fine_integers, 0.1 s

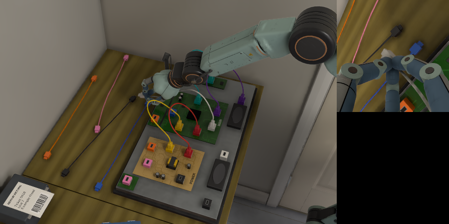R 766 -75 906, 64 -10 -76, -77 -6 -64, 0, tips 0 -8 146, 7 2 147, -7 3 146. Base. Camera 408 782 1907, 21 -61 -76, -95 -32 0
76640,-7515,90624,-18742,18300,-7818,0,0,-815,14621,740,199,14656,-663,334,14650,0,0,0

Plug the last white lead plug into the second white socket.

76038,-7310,93226,-20486,16935,-8485,37,0,-377,14425,-102,-44,14255,22,-56,14231,-9,-1,0
